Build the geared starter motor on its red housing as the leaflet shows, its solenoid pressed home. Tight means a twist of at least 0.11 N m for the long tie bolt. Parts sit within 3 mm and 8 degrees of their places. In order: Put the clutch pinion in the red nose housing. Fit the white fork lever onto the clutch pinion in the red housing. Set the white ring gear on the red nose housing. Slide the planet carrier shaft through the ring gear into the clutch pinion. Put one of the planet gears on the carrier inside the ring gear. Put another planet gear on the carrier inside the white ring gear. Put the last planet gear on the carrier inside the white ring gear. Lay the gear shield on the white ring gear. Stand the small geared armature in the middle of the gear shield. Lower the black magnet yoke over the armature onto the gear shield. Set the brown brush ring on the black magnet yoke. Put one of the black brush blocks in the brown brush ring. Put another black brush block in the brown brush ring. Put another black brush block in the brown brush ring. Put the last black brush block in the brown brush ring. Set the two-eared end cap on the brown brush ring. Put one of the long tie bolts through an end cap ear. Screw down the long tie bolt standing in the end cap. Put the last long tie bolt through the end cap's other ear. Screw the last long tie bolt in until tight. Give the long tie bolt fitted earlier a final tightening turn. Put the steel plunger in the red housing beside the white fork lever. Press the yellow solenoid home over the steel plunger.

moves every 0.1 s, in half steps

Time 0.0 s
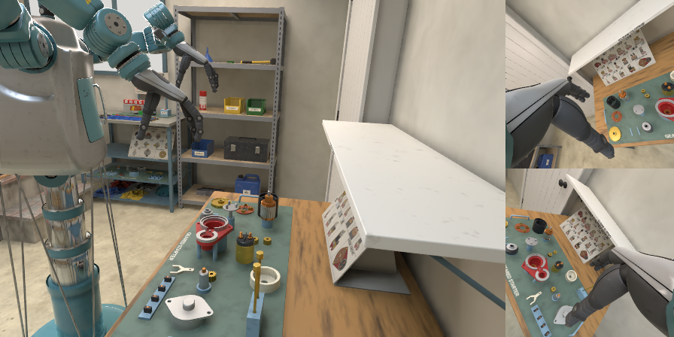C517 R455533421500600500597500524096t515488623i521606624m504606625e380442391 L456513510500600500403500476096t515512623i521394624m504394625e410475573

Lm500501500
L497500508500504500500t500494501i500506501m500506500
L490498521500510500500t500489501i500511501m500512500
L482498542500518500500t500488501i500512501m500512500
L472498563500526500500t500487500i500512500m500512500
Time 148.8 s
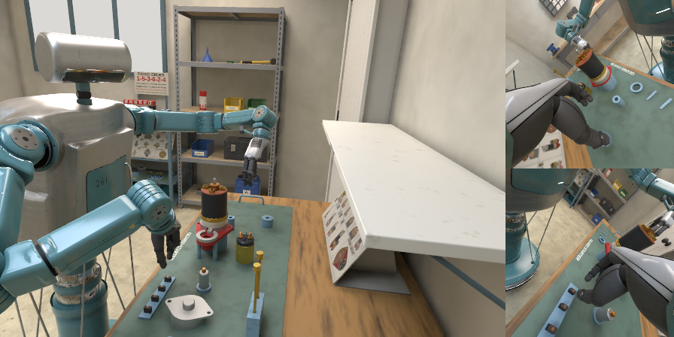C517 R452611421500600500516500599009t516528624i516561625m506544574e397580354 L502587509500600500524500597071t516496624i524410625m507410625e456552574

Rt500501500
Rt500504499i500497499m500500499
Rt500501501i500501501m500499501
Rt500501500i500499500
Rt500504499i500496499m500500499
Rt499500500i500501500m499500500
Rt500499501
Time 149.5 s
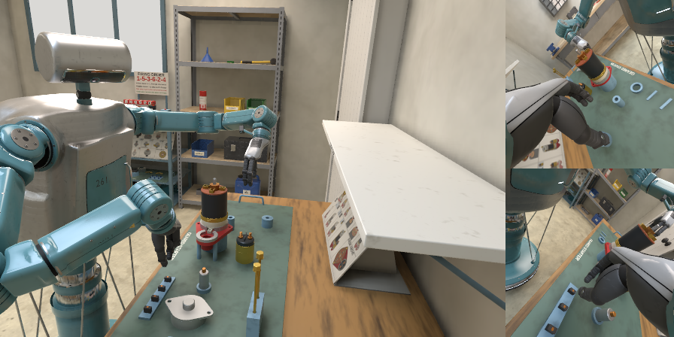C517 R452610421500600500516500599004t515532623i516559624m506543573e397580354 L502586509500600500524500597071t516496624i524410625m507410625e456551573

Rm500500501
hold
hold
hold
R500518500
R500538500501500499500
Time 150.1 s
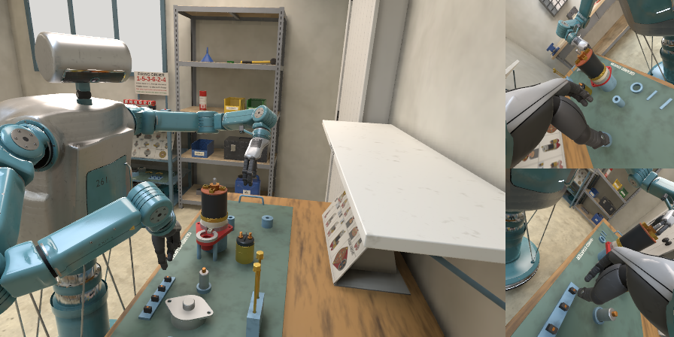C517 R452613421500600500516500599008t515530625i516562625m506544574e397580354 L502586509500600500524500597071t516496624i524410625m507410625e456551573

R500548500
R501548499
R501540499
R500528500
R499514499
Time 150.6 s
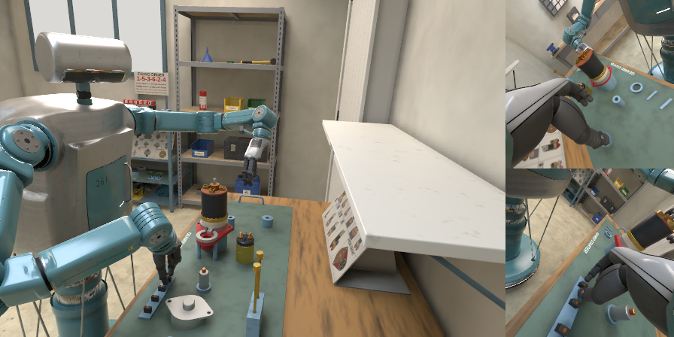C517 R452623421500600500516500599008t515530625i516563625m506544574e394584355 L502586509500600500524500597071t516496624i524410625m507410625e456551573

hold
R500500500
Rt500504500i500498500
Rt500507499i500496500
hold
Rt500505500i501496500
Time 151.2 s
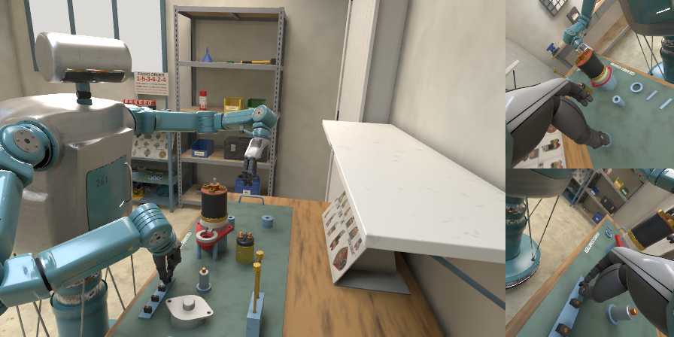C517 R452623421500600500516500599001t515536624i516559625m506544574e394584355 L502586509500600500524500597071t516496624i524410625m507410625e456551573

Rt500503500i501496500
Rt500503500i501496500
Rt500501499i500499499
Rt500505498i500495498m500500498
Rt501508497i501493497m500500497
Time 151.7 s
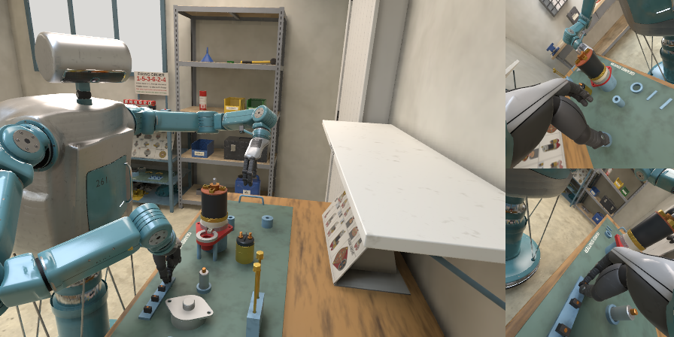C517 R452623421500600500516500599000t515537624i516557625m506544574e394584355 L502586509500600500524500597071t516496624i524410625m507410625e456551573

Rm500500497
Rt501507498m500500497
Rm500500497
Rm500500497
Rm500500497
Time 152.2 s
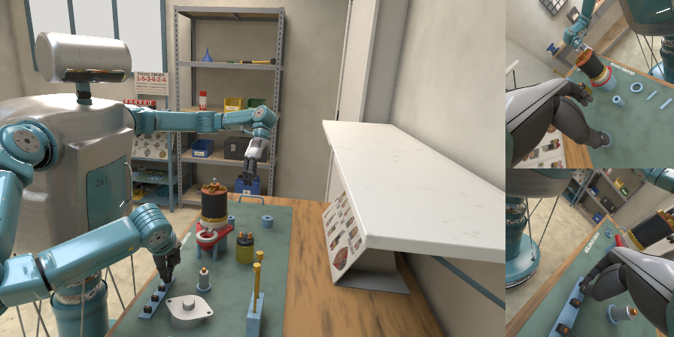C517 R452623421500600500516500599000t515538624i516557625m506544568e394584355 L502586509500600500524500597071t516496624i524410625m507410625e456551573

hold
Rm500500497
hold
Rm500500497
hold
hold
Rm500501498
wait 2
R501484501
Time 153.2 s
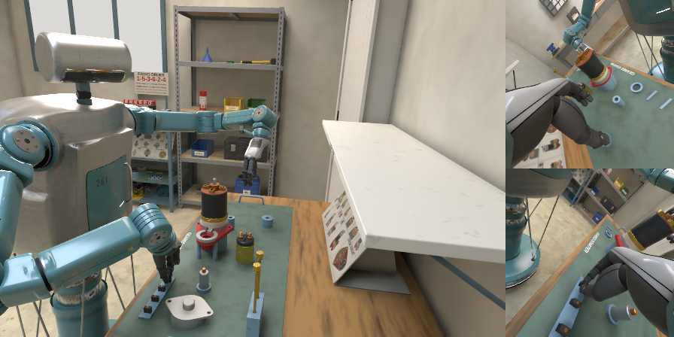C517 R452623421500600500516500599000t515538624i517557625m507545563e394584355 L502586509500600500524500597071t516496624i524410625m507410625e456551573

R504466504
R512446519
R522436534503502500500
R530426546
R533420551
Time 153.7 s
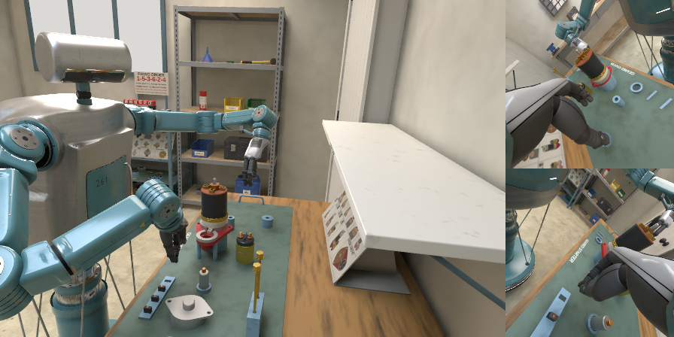C517 R456609427500600502517498598000t516538624i517557625m507545562e403582358 L502586509500600500524500597071t516496624i524410625m507410625e456551573

R536418554
R536418554503502500500
R536418554
R536418554
R537418556501500499500
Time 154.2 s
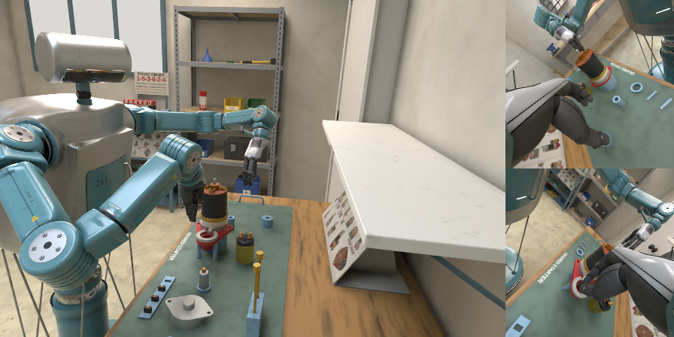C517 R465587442500600503518497598000t516538624i517557625m507545562e424575370 L502586509500600500524500597071t516496624i524410625m507410625e456551573

R537418556504502499500
R536418554
R536424557
R542450566503502497500
R544482569504502499500
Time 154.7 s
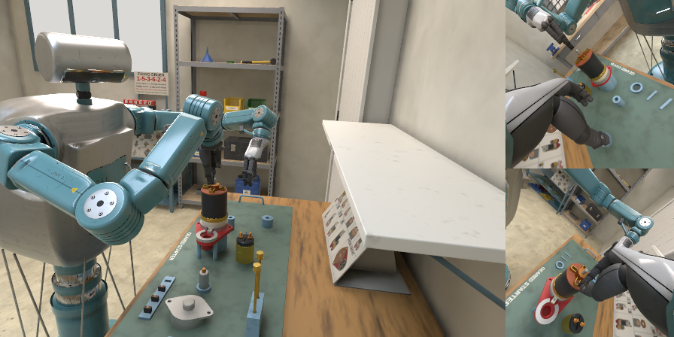C517 R476568457501600505519495598000t515538624i517557625m507545562e439563385 L502586509500600500524500597071t516496624i524410625m507410625e456551573

R536510554
R524524536
R513520516
R504508504
hold
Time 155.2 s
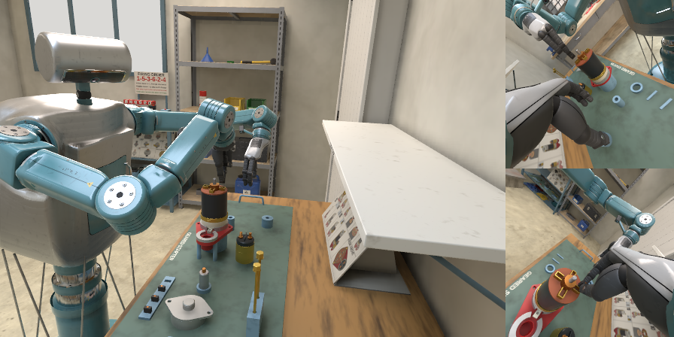C517 R481571466501600506520494598000t516538624i517557625m507545562e442563392 L502586509500600500524500597071t516496624i524410625m507410625e456551573

R500500500501500499500
R500500500
hold
hold
R501508499499500499500
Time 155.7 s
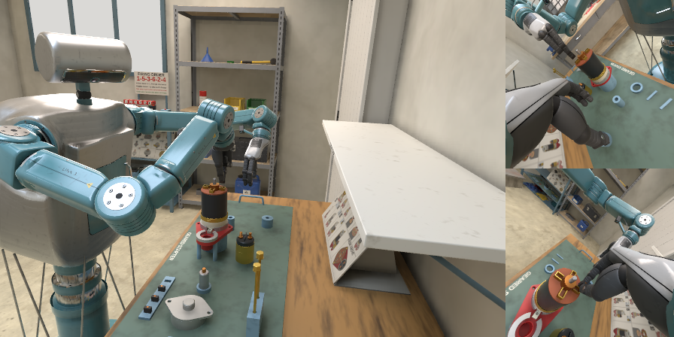C517 R481571466501600507520493598000t516538624i517557625m507545562e441563392 L502586509500600500524500597071t516496624i524410625m507410625e456551573

R501514499
R500514500
R497512500
hold
hold
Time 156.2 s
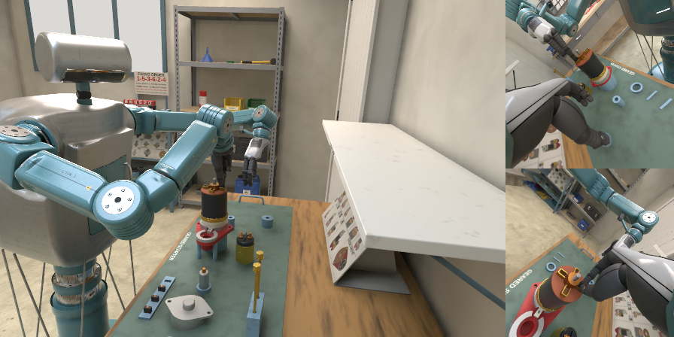C517 R481574466502600506520494598000t516538624i517557625m507545562e441565391 L502586509500600500524500597071t516496624i524410625m507410625e456551573

hold
R501502501
R503504500
R503510500
R500512500
R500510500
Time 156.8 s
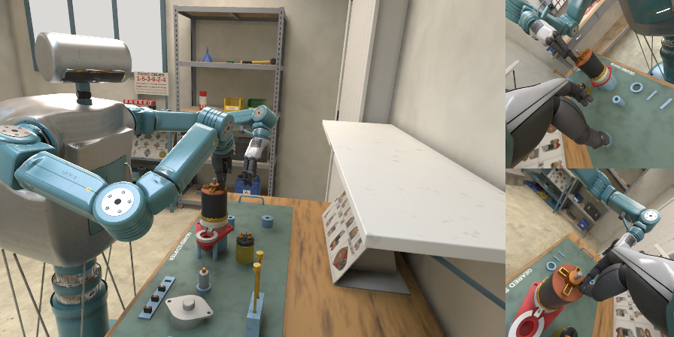C517 R481576466502600506520494598000t516538624i517557625m507545562e440566391 L502586509500600500524500597071t516496624i524410625m507410625e456551573

hold
hold
hold
Rt501503499i500497499
Rt499500500i500499500
Rt500499500i500501500
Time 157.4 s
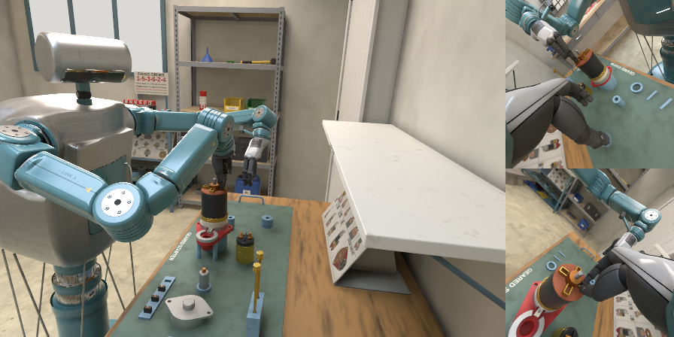C517 R481576466502600506520494598000t515537624i516557625m507545562e440566391 L502586509500600500524500597071t516496624i524410625m507410625e456551573

Rt500498500i500502500
Rt500498500i500502500
hold
Rt500498500m500500502
Rt500498500i499501500m500499505
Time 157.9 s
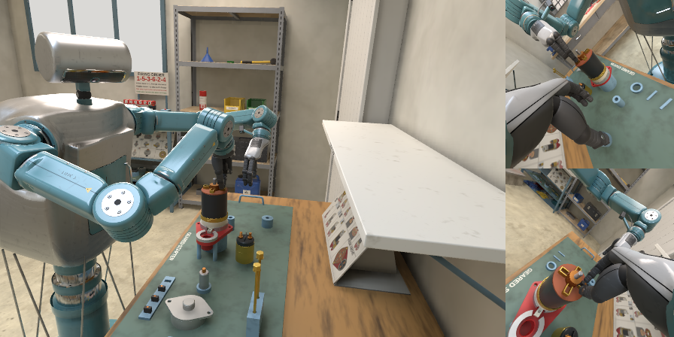C517 R481576466502600506520494598003t515534624i516559625m507545563e440566391 L502586509500600500524500597071t516496624i524410625m507410625e456551573

Rt500498500i499501500m500497506
Ri499501500m500499507
Ri500501500
Rm500501504
hold
R500498500m500500502 L497500500
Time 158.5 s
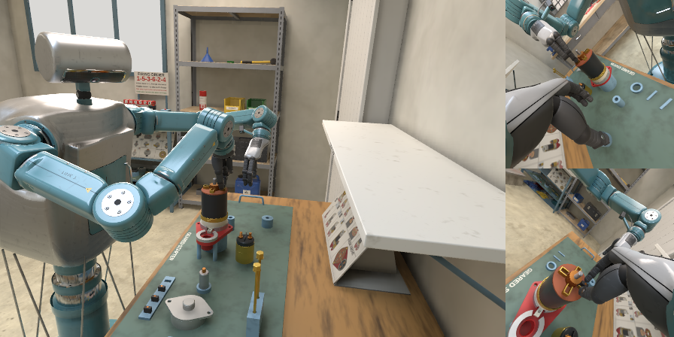C517 R481576466502600506520494598004t515533624i516561625m507543572e440566391 L502586509500600500524500597071t516496624i524410625m507410625e456551573

R499482499m499500502e501484496 L479500504
R497464494t500497500i499502500 L460498508
R488446479 L450498509
R476442461 L452500508
R465470442497498500500i500501500 L470500504
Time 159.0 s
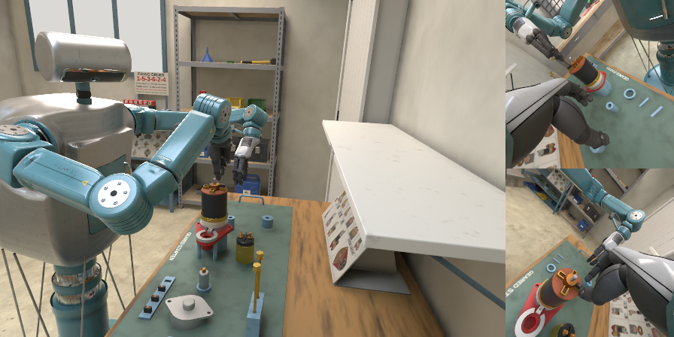C517 R479566462502600506520494598008t515530624i515563625m506544574e440561388 L493586511500600500524500597071t516496624i524410625m507410625e452552581

R457508427 L489500503499500501500
R456544423497498503500
R457564427497498503500
R459574432
R460576433499498501500
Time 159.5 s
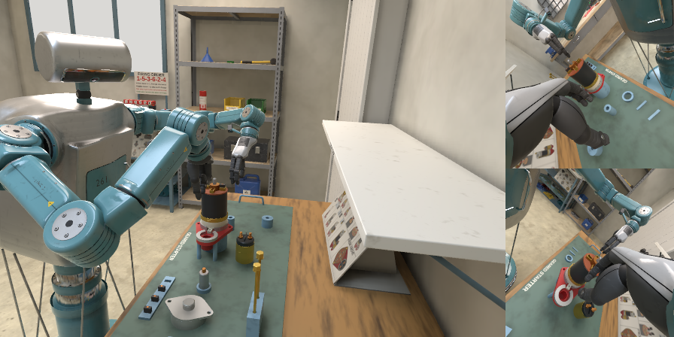C517 R468577443502600504518496598008t515530624i515563625m506544574e428570372 L492586511500600500524501597071t516496624i524410625m507410625e451552582

R461576432496498501500
R461576432
R461576432497498503500
R459576432497498503500
R459576432
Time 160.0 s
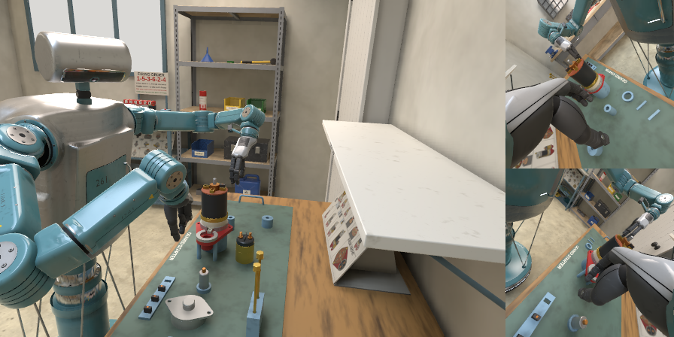C517 R457597424500600502517498599008t515530624i515563625m506544574e406578358 L492586511500600500524501597071t516496624i524410625m507410625e451552582

R461572434497500500500
R470558449
R478540463499498501500
R489522480
R499508493499500501500
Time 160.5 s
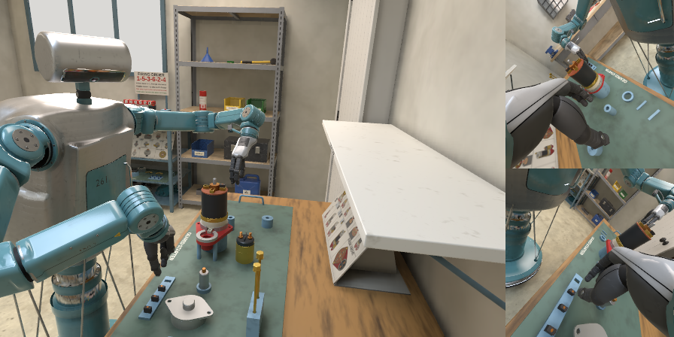C517 R450610412500600501516499599008t515530624i515563625m506544574e391577351 L492586511500600500524500597071t516496624i524410625m507410625e451552582

hold
hold
hold
R500518500
R500536500
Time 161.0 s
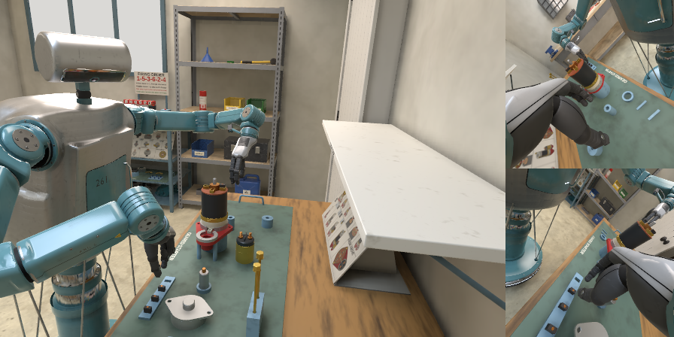C517 R450612412500600500516500599008t515530624i515563625m506544574e391578351 L492586511500600500524500597071t516496624i524410625m507410625e451552582

R500546500499502499500
R500546497
R501540499
R500528500
R499514501
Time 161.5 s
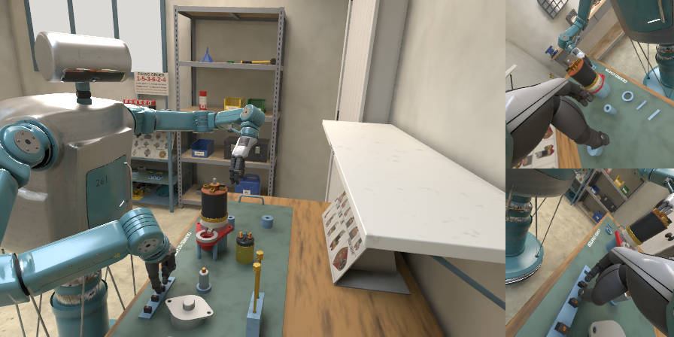C517 R450622412500600499517501599008t515530624i515563625m506544574e389581352 L492586511500600500524500597071t516496624i524410625m507410625e451552582

hold
R500500500
Rt500502500i500498500
Rt500504500i500496500
Ri500496500
Rt500504500i500496500
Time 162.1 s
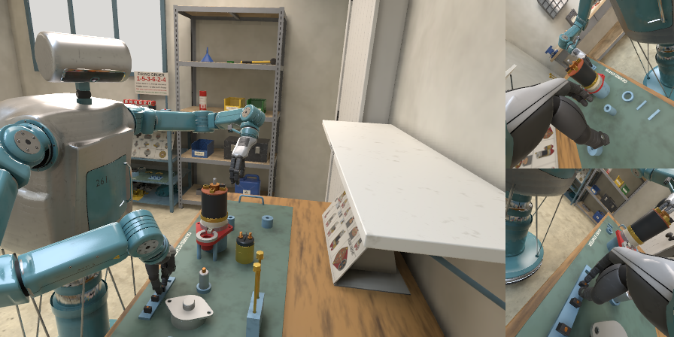C517 R450623412500600499517501599003t515533624i516560625m506543574e389581352 L492586511500600500524500597071t516496624i524410625m507410625e451552582

Rt500503500i500496500
Rt500503500i501495500
Rt500503500i501495500
Rt500499500i500499499
Rt501504499i501495498m500500499
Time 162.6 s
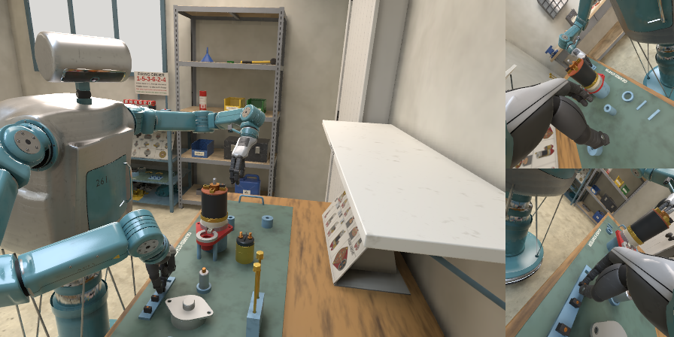C517 R450623412500600499517501599000t515536624i516556626m506543574e389581352 L492586511500600500524500597071t516496624i524410625m507410625e451552582

Rt501507498i501492497m501500497
Ri501493498
Rt500508498i501493498m500500497
Rm500500497
Rm500500497
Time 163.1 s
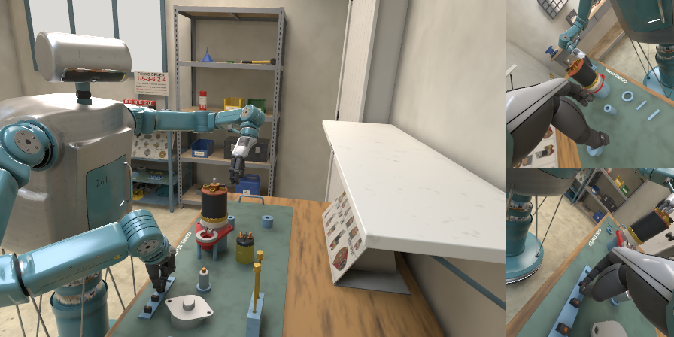C517 R450623412500600499517501599000t515537624i516555626m506544570e389581352 L492586511500600500524500597071t516496624i524410625m507410625e451552582

Rm500500497
hold
Rt501506498i501492497m500500497
hold
R500492500
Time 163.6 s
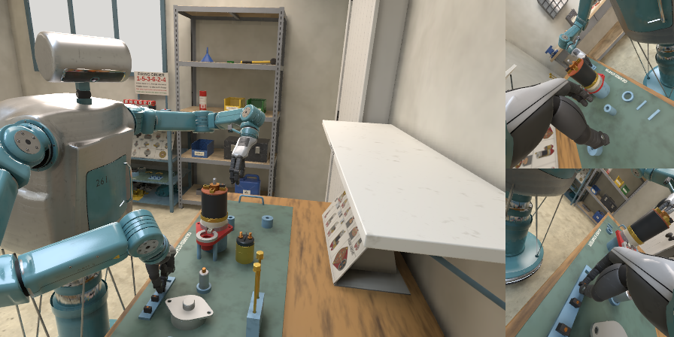C517 R450623412500600499517501599000t515537624i516555625m506544566e389581352 L492586511500600500524500597071t516496624i524410625m507410625e451552582

R501476501t501507498m500500497
R504458513
R512446533503500500500
R519438551i501493498m500501499
R523432564
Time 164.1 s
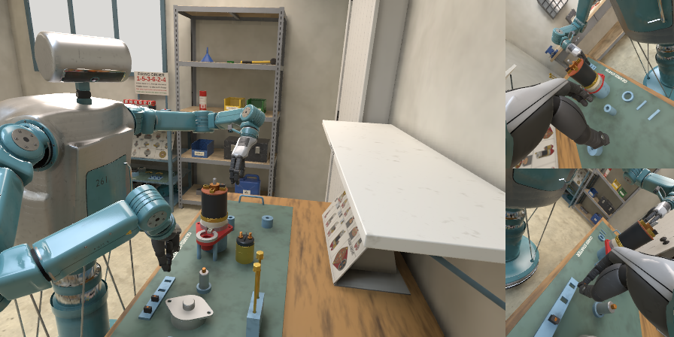C517 R453610420500600500517500599000t515536624i516555625m507544563e395581354 L492586511500600500524500597071t516496624i524410625m507410625e451552582

R524428568503502500500
R523426570
R524426568
R524428568503500500500
R526428570
